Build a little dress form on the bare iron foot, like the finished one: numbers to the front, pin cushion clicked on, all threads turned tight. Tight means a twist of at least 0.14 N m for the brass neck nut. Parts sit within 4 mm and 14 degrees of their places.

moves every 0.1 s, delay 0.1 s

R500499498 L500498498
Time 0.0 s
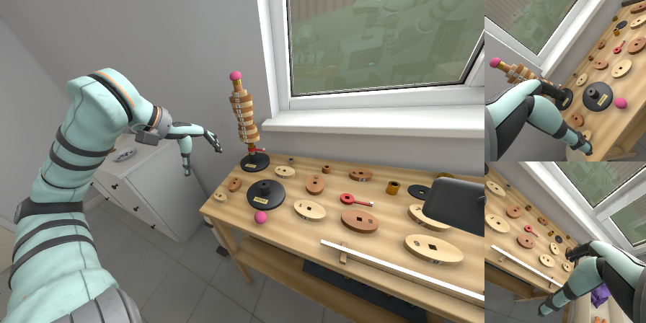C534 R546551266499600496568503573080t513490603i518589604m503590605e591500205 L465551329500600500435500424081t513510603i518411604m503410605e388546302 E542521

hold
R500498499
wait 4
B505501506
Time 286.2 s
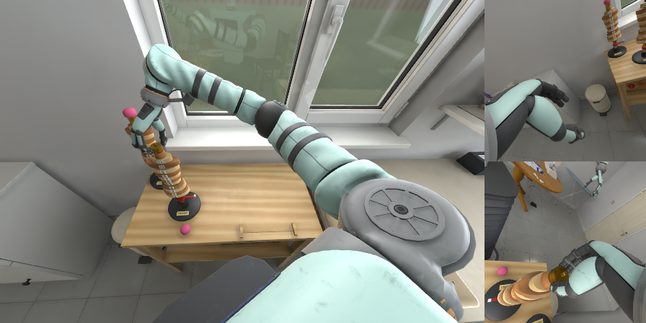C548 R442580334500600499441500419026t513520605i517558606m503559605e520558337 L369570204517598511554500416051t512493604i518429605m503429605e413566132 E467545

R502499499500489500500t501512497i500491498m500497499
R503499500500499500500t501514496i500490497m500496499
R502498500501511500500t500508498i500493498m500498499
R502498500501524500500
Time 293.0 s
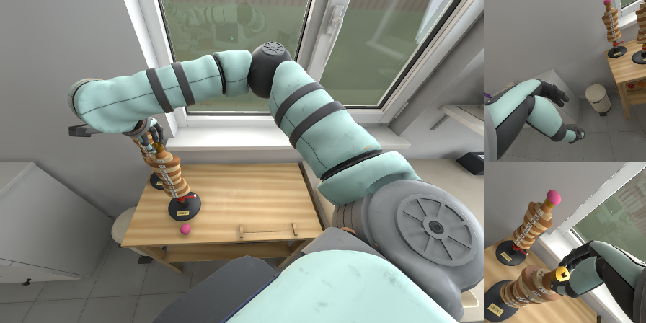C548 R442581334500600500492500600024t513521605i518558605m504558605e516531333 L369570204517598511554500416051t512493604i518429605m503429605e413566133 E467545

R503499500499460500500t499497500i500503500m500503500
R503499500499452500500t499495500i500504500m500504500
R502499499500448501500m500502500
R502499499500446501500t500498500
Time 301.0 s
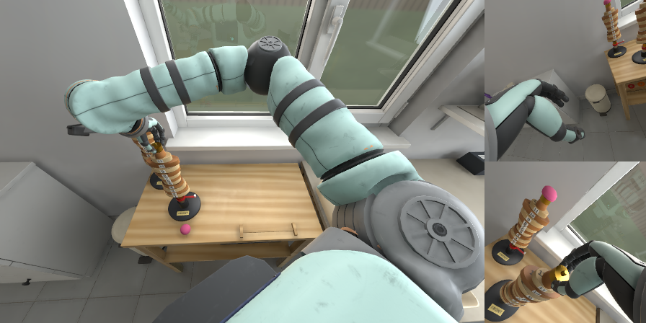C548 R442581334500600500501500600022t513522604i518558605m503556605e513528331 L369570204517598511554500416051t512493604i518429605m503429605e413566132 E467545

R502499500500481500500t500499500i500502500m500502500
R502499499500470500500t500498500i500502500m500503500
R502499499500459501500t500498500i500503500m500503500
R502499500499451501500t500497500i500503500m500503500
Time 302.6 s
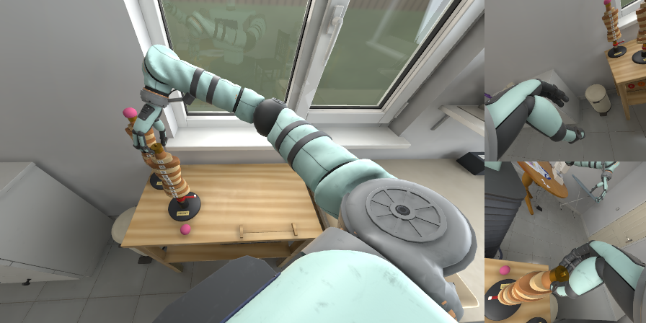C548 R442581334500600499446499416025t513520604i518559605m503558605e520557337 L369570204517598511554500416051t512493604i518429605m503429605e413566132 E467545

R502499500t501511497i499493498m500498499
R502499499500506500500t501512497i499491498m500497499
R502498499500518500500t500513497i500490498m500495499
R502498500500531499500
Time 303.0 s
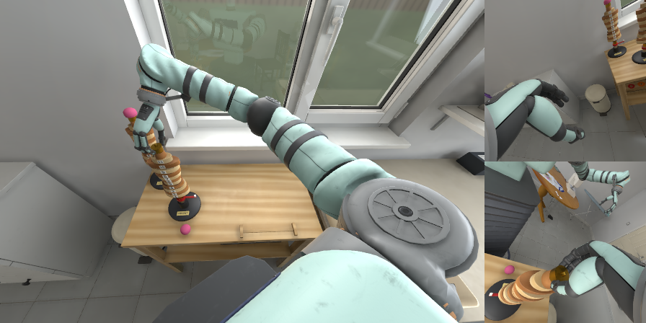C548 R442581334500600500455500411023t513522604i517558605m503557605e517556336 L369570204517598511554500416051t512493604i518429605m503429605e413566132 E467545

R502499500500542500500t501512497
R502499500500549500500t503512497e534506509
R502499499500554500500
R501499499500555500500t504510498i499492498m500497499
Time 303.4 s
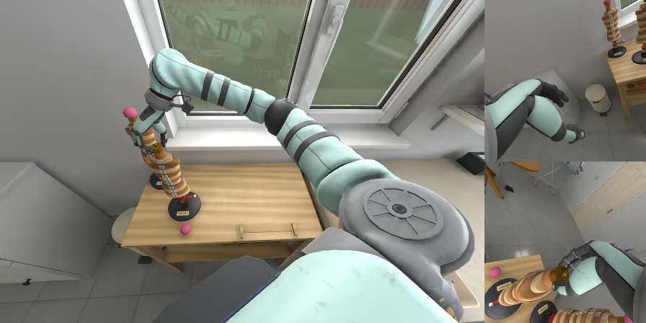C548 R442581334501600500413501451021t511523604i519557605m503556605e530559340 L369570204517598511554500416051t512493604i518429605m503429605e413566132 E467545

R501499499500555501500e512482503
R501499499500556501500
R501499500500556500500t503509498i499493498m501498499
R500499500501555500500
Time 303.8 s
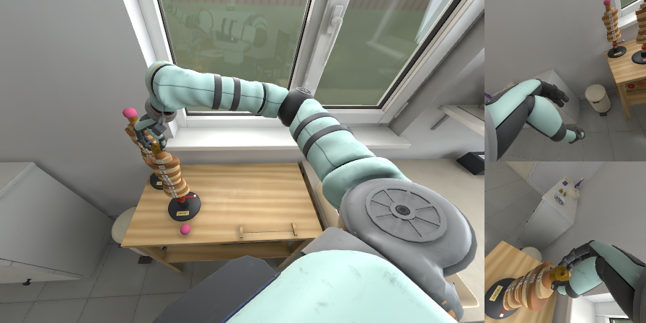C548 R442581334501600499405501533022t512522604i519557605m503556605e535551341 L368570204517598511554500416051t512493604i518429605m503429605e412566132 E467545

R500499500501555500500
R501498500501552500500
R502498500501546500500t503511497i499492498
R502498501501536500500
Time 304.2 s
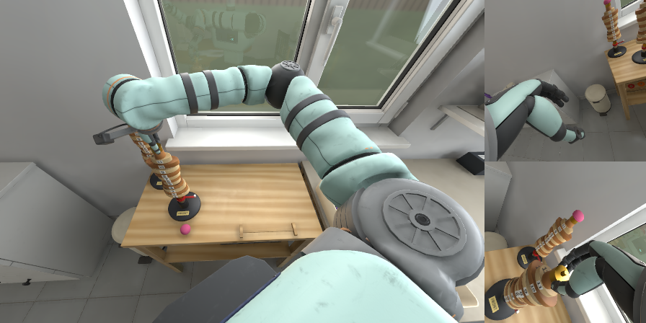C548 R442581334500600499459501591022t512522604i519557605m504556605e523536337 L368570204517598511554500416051t512493604i518429605m503429605e413566133 E467545

R502498501500525500500t503512497
R502498500500513500500m500497499
Rt504512497i499491498
hold
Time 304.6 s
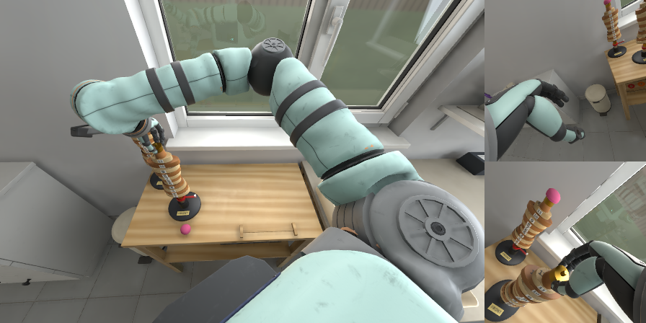C548 R442581334500600500497500600022t512522604i519557605m504556605e515528332 L369570204517598511554500416051t512493604i518429605m503429605e413566133 E467545

hold
R501498499500498500500t503509498i499493498m500498499
R501498499500496500500t501503500i500498500m500499500
R502498500499494502500t500499500i500501500m500501500e508511507
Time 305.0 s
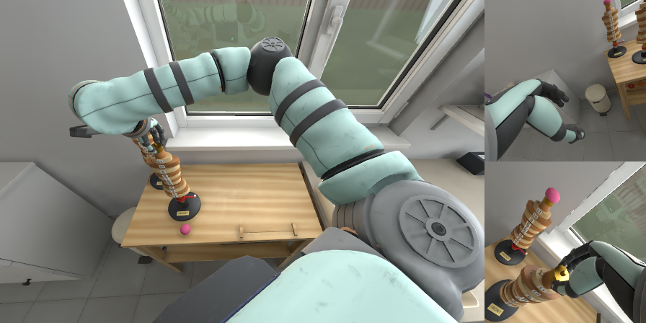C548 R442581334500600500496500600022t513522604i519557605m504556605e514528332 L369570204517598511554500416051t512493604i518429605m503429605e413566132 E467545

R503499501497491505500i500501500m500502500
R503499501496489506500t500499500i500502500m500503500
R503499500496487506500t500498500i500502500m500503500
R502499500496487507500t499494500i500506500m500506500
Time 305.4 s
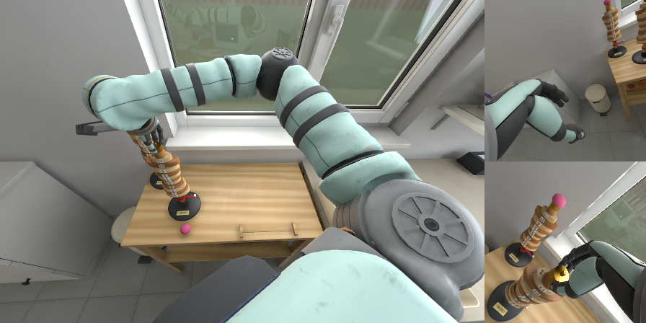C548 R442581334495600496484503599026t513520605i519559606m503558605e520533336 L369570204517598511554500416051t512493604i518429605m503429605e413566132 E467545

R502499501496487507500t500493500m500506500
R502499501496487507500t500495500i499504500
R502499500496487507500
R503499500497487507500
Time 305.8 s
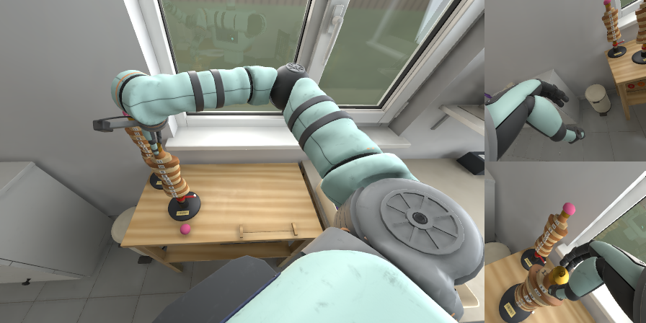C548 R442581334486598488464506593038t513514605i518565606m503564605e529540340 L369570204517598511554500416051t512493604i518429605m503429605e413566132 E467545

R503499501497488507500
R502499500496488506500
R502499501496487506500
R502499501496487507500
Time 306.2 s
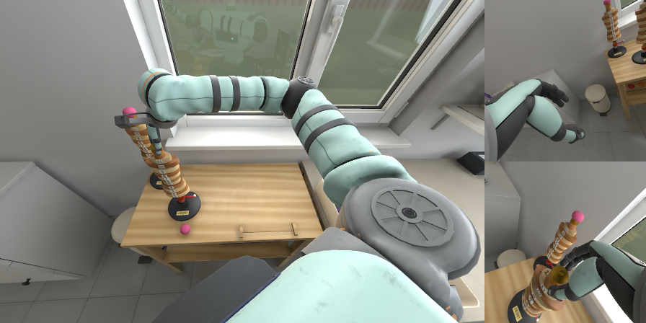C548 R442581334480596480446506584039t513513605i518565606m503565605e536547341 L369570204517598511554500416051t512493604i518429605m503429605e413566132 E467545

R502499501496487507500
R502500500496487506500
R502500500496487506500
R502499501496488507500
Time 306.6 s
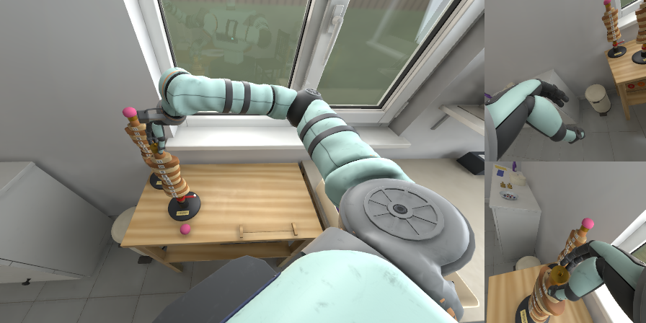C548 R442581334476592470430505571039t513513605i518565606m503565605e542554342 L369570204517598511554500416051t512493604i518429605m503429605e413566132 E467545

R502499501496489507500
R502499500496489506500
R502499500497491505500
R502499500499495503500
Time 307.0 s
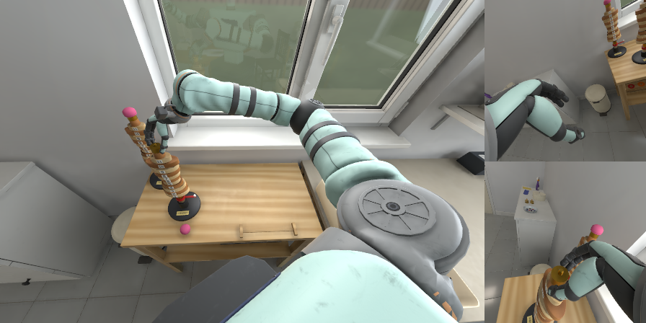C548 R442581334473588460418501557039t513513605i518565606m503565605e546560341 L369570204517598511554500416051t512493604i518429605m503429605e413566132 E467545

hold
hold
R500498499
R499498498t500504500i500496500m500498500
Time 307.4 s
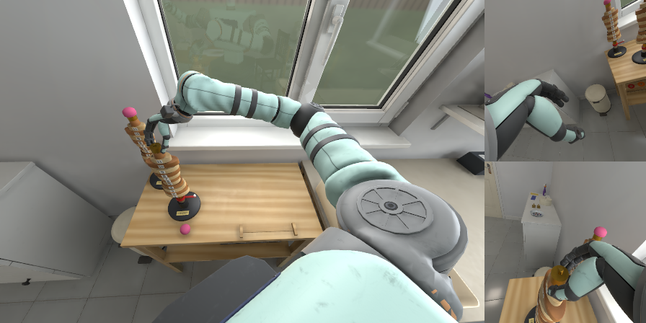C548 R442581334473587458415499553039t513513605i518565606m503565605e546562341 L369570204517598511554500416051t512493604i518429605m503429605e413566132 E467545

Rt500506500i500494500m500496500
Ri500494500m500496500
Rt500505500i500494500m500496501
Rt500505500i500494500m500496500
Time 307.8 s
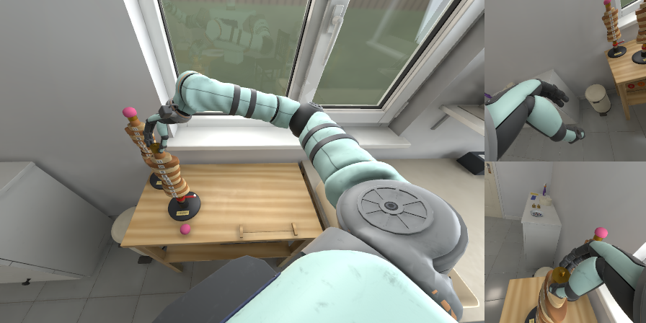C548 R442581334473587458415500553030t513518605i518560606m503562605e546561341 L369570204517598511554500416051t512493604i518429605m503429605e413566132 E467545

Ri500494500m500495500
Rt500499500i500499500m500494500
Rm500495500
Rt500507498i500494498m500500499
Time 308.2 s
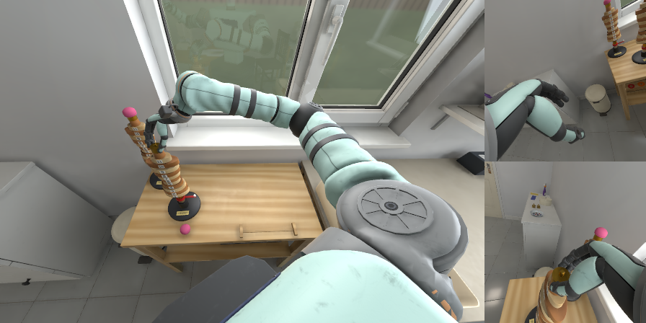C548 R442581334473587458415499553025t513519605i518557606m503557606e546561341 L369570204517598511554500416051t512493604i518429605m503429605e413566132 E467545

Rt501517496i499488497m500498498
Rt501519495i499488496
Rt502517496i499488497m500496499
hold
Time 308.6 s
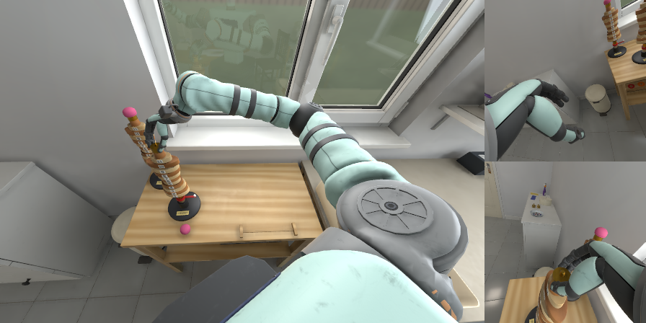C548 R442581334473587458415500553022t512521604i517555606m503557605e546562341 L369570204517598511554500416051t512493604i518429605m503429605e413566132 E467545

R502498499500503500500t502517496
R502498499500507500500t502517495i500487496m500495498
R502498499500509500500
R502498500500510500500t502518495
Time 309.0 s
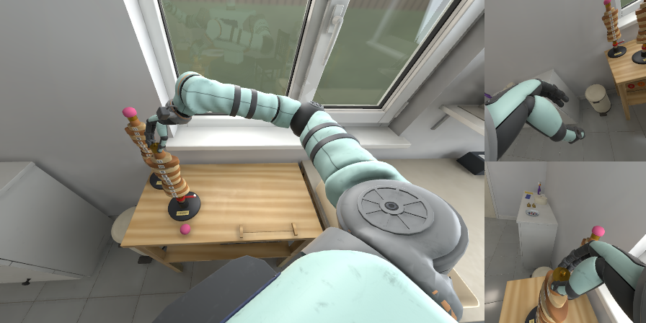C548 R442581333470587460419500559022t512521604i518555606m503557605e546561341 L369570204517598511554500416051t512493604i518429605m503429605e413566132 E467545

R503498499500511500500t503518495i499486495
R503498499500511500500m501494498
R502498499500511500500
R502498499500510500500t505520494i499485495m501493498
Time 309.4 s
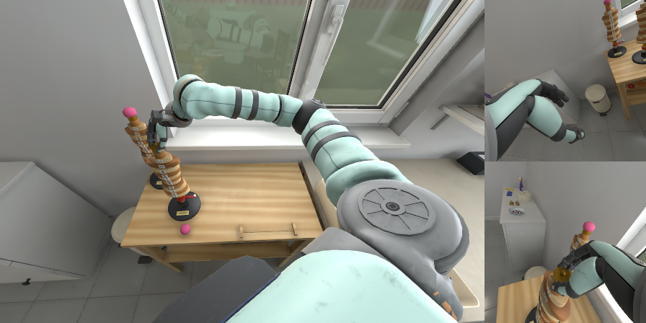C548 R442581333464587465430500571021t511522604i519555606m503557605e547559342 L369570204517598511554500416051t512493604i518429605m503429605e413566132 E467545

R502498500500509500500t506521493
R502498500500508501500m500492497
R502498500500505501500
Ri498484494
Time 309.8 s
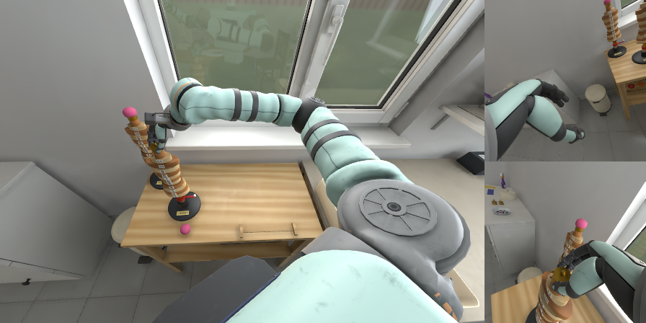C548 R442581334460586470439500579021t511522604i519555606m504557605e546558342 L369570204517598511554500416051t512493604i518429605m503429605e413566132 E467545

hold
hold
R502498499500504500500
R502498499500508500500t507521493
R502498499500511500500
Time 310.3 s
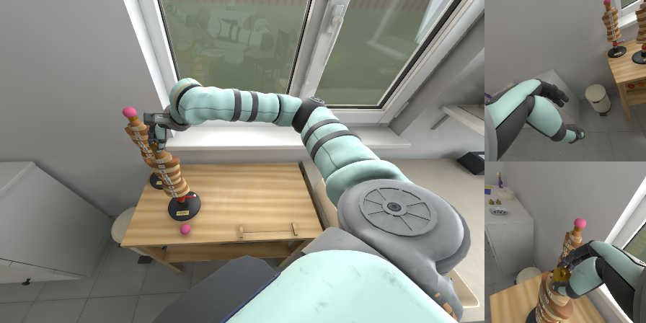C548 R442581333459587470441500581021t511522604i519554606m504557605e546558342 L369570204517598511554500416051t512493604i518429605m503429605e413566132 E467545

R502498499500512500500
R503498499500511500500t508521493
R503498499500509500500
R502498500501506500500
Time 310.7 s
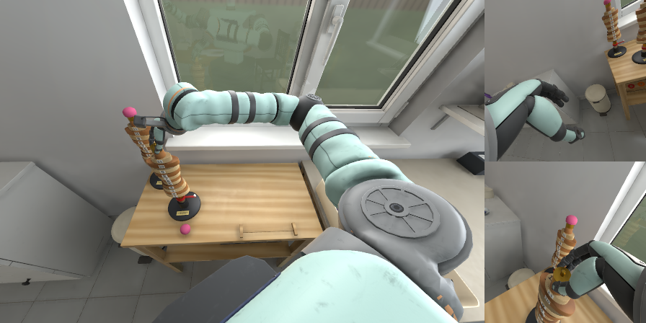C548 R442581333456587477455501589021t511522604i520554606m504558605e543556342 L369570204517598511554500416051t512493604i518429605m503429605e413566132 E467545

Rt509521494
hold
hold
R502498500500504501500
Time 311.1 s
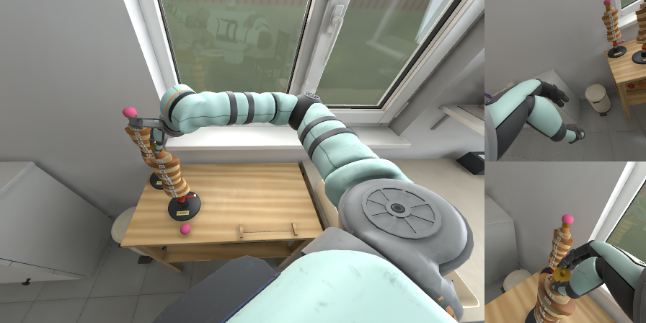C548 R442581333455587480459500591021t511522604i520554606m504558605e542556342 L369570204517598511554500416051t512493604i518429605m503429605e413566132 E467545

R502498500500507501500t510521493i497484494
R502498499500509500500
R502498499500509500500
hold
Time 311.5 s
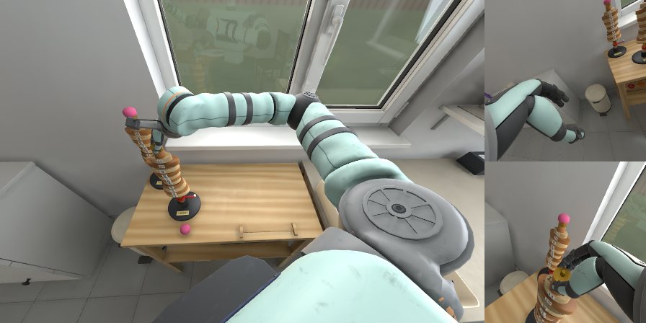C548 R442581333453587483467500594021t511522604i518555606m504557605e541555342 L369570204517598511554500416051t512493604i518429605m503429605e413566132 E467545

hold
hold
hold
R503498500500505500500t511521493
R503498500500508500500
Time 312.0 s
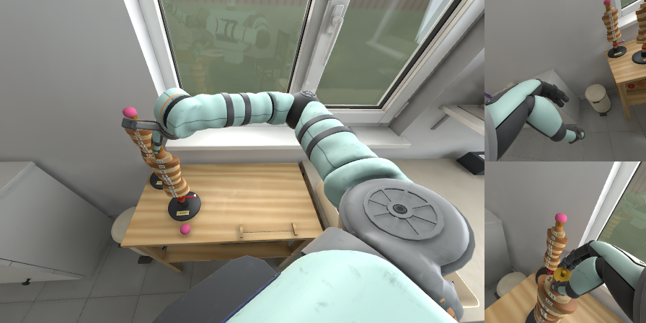C548 R442581333452587485470500595021t511522604i518555606m504558605e540555342 L369570204517598511554500416051t512493604i518429605m503429605e413566132 E467545

R502498499500509500500
R502498499500509500500
Rt507520493i499487495m500490496
Rt494510497i500493498m500495499
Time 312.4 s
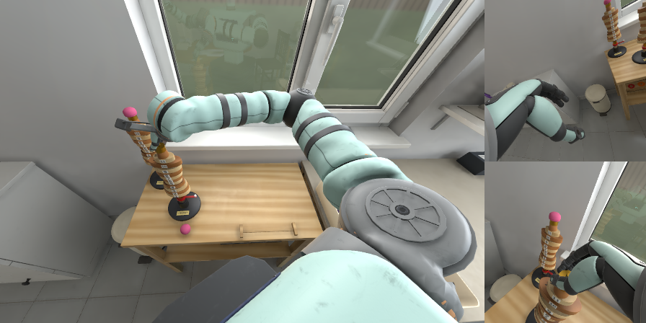C548 R442581333451587491481500598003t522533601i517545603m504554604e537553342 L369570204517598511554500416051t512493604i518429605m503429605e413566132 E467545

hold
Rt493506498m500496499
Rt496506498i500493497m500496499
Rt494498500i500500499m500501500
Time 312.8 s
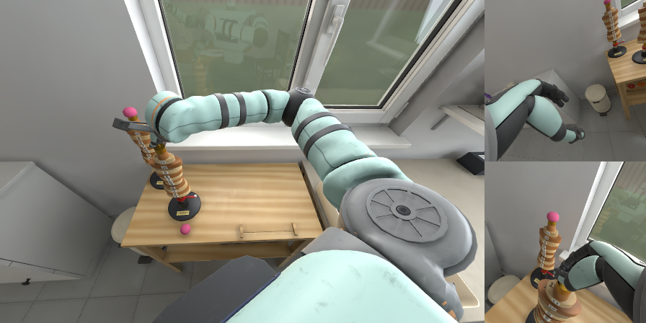C548 R442581333451587491483500599000t522538600i517544603m504551604e537553341 L369570204517598511554500416051t512493604i518429605m503429605e413566132 E467545

Rt492484504i501514502m500511501
Rt491474504i501521502m500513501
Rt491472504i501521502m500515501
Rt490475501
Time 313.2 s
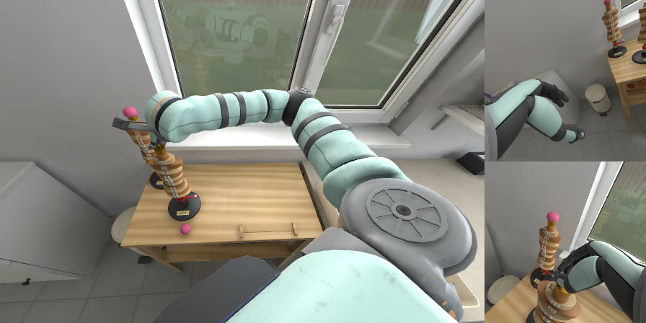C548 R442580334451587491483500599016t520528603i518555605m504559605e537552342 L369570204517598511554500416051t512493604i518429605m503429605e413566132 E467545

Rt494487499i500506500
Rt499498500
Rt501503500
hold
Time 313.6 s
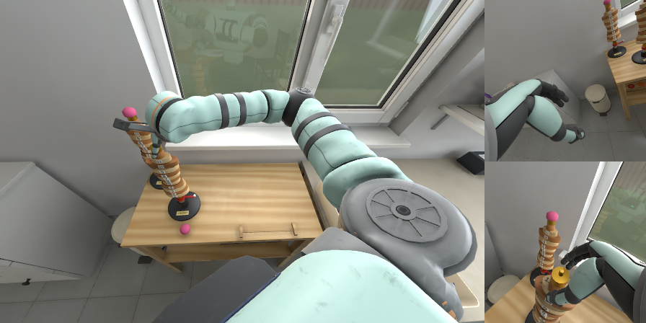C548 R442581333451587491483500599050t511506604i518568605m504568605e536553342 L369570204517598511554500416051t512493604i518429605m503429605e412566132 E467545

hold
hold
R502499500500494500500t501503500i500497500m500497500
R502499501500488500500i500498500m500499500
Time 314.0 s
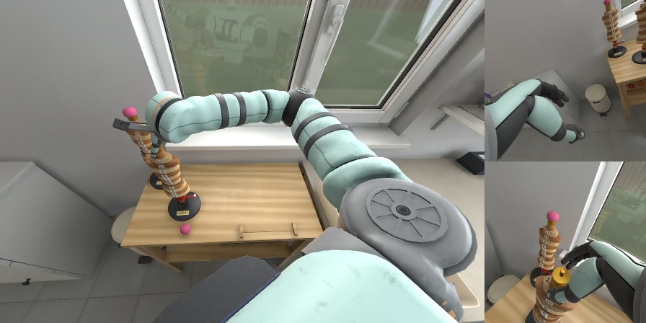C548 R442581333451587491483500598047t512509604i518569605m504568605e537553342 L369570204517598511554500416051t512493604i518429605m503429605e413566132 E467545

R502499501500486501500t501510499i499494499m500497499
R501498501500485501500t500502500i500499500m500499500
R501499501500485500500t500508499i500494499m500497499
R501498500500485500500t500498501i500501501m500499501
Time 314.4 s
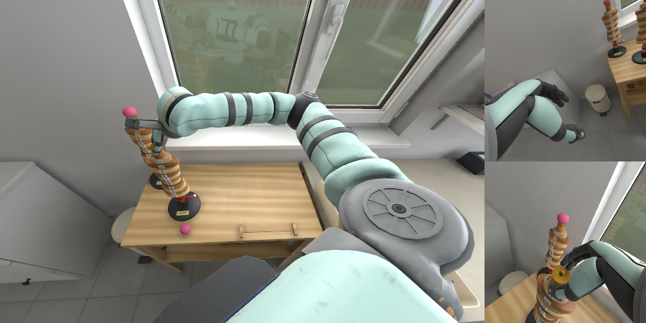C548 R442581334454587482463500593037t513515604i518564605m504566605e542555342 L369570204517598511554500416051t512493604i518429605m503429605e413566132 E467545

R501499500500486500500i500501500
R501498501500488501500
R502498500500493501500
hold
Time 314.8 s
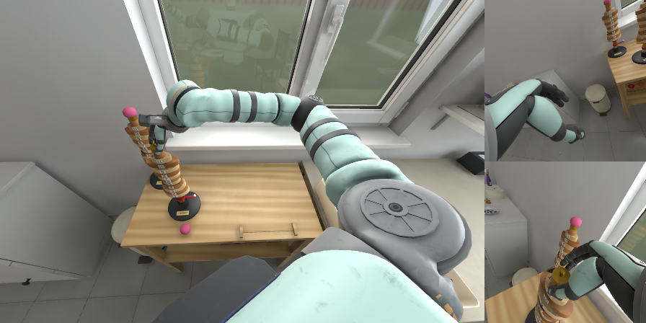C548 R442581334458587472445500583038t513514605i518565605m504565605e545557342 L369570204517598511554500416051t512493604i518429605m503429605e413566132 E467545

hold
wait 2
R501499499
Rt500504500i500498501m500497500
Rt500506500i500496501m500494500
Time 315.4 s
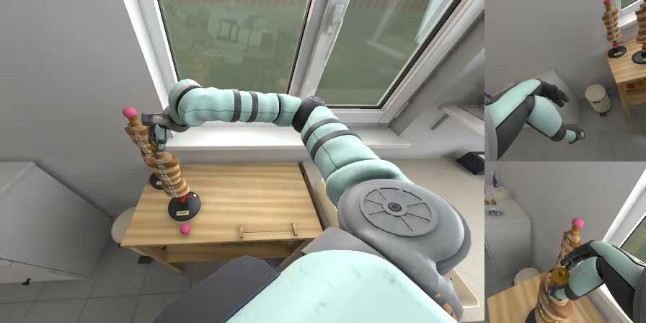C548 R442581333459587472443500582039t513513605i518565605m504565606e545558342 L368570204517598511554500416051t512493604i518429605m503429605e413566132 E467545

R502498499t500506500i500495500
Rt500506500i500493500m500494500
Rt500505500i500493500m500494500
Rt500506500i500494500m500494500
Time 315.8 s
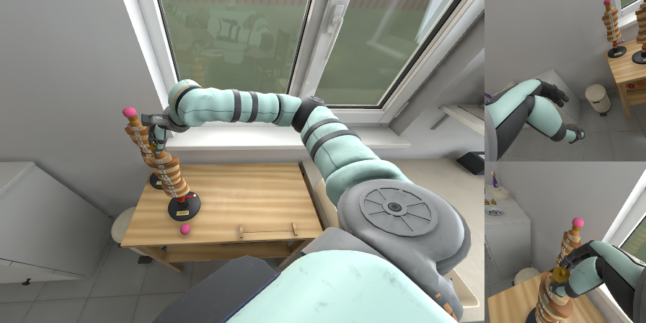C548 R442581333459587472443500582027t513520605i518560606m504559606e545558342 L369570204517598511554500416051t512493604i518429605m503429605e413566132 E467545

Rt500502499i500498499m500499499
Rt500511497i500494498m500497498
Rt501519494i499489496m500495497
Rt502523492i499486495m500492497
Rt502521493i499487496
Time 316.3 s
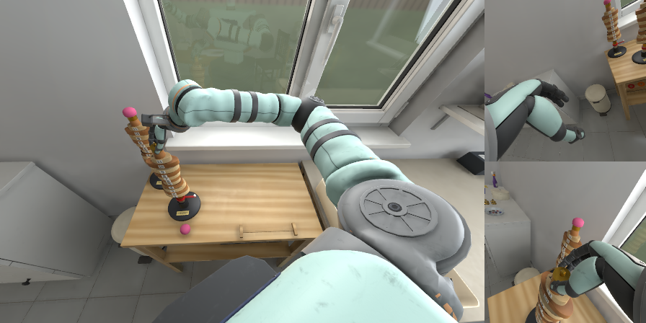C548 R442581333459587472443500582022t513522605i518556605m504557605e545558342 L369570204517598511554500416051t512493604i518429605m503429605e413566132 E467545

R502498500500503500500i500487496
R502498499500506500500
R502498499500509500500
R502498499500510500500
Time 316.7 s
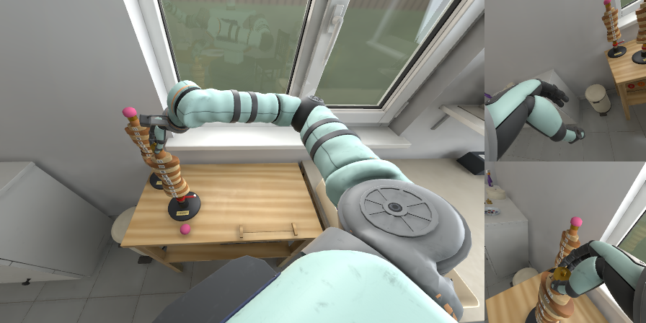C548 R442581333458587474447500585020t512523604i518555605m503557605e545557342 L369570204517598511554500416051t512493604i518429605m503429605e413566132 E467545

R502498499500511500500
R503498499500511500500
R503498499500511500500t505520494m500490497
R502498499500511500500
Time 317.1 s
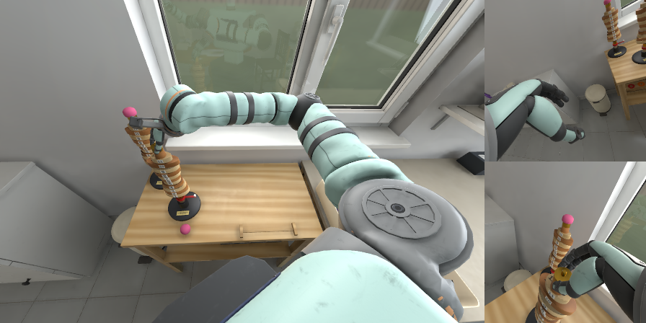C548 R442581333454587481463500593021t510523604i519555605m504558606e541555342 L369570204517598511554500416051t512493604i518429605m503429605e413566132 E467545

R502498500500510500500t508520494i498487496m500489496
R502499500501508500500
R502499500501505500500
hold
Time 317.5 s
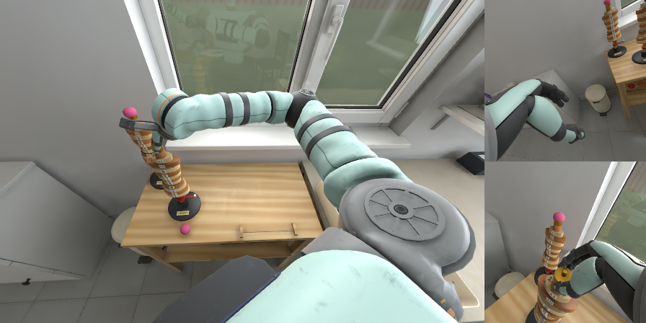C548 R442581333452587487474500597021t509523604i518555605m504559606e539554342 L369570204517598511554500416051t512493604i518429605m503429605e413566132 E467545

Rt510520494
R503498500500501501500
Rt511520493
hold
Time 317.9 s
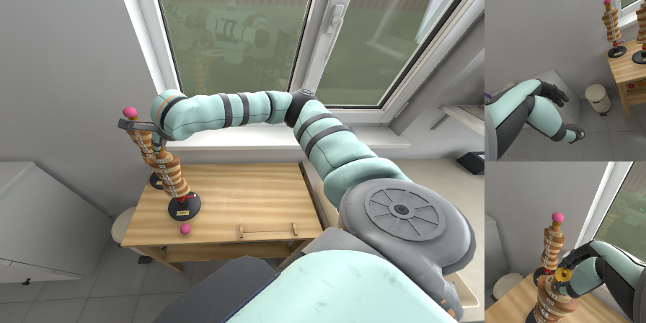C548 R442581333452587488475500597021t509523604i518555605m504559606e539554342 L369570204517598511554500416051t512493604i518429605m503429605e413566132 E467545

Rt509516496i499490497m500491497
Rt503505499i500497499m500497499
Rt500499500i500501500m500501500
Rt500499500m500501500
Rt500499500i500502500m500502500
R502499500t501498500i500502500m500502500
